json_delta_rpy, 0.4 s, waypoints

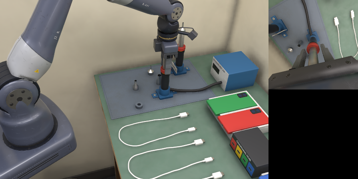R 561 -80 135, -1 0 -100, -52 -86 1, 46. Base. Camera -59 -662 760, 47 59 -66, 77 -64 -2

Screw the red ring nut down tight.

{"arm": {"position": {"x": -0.1, "y": 0.2, "z": -0.3}, "rotation": {"roll": 0.3, "pitch": -0.3, "yaw": 7.6}, "grip": 0.00}, "base": {"forward": -0.1, "left": -0.1, "turn_left": 0.0}}
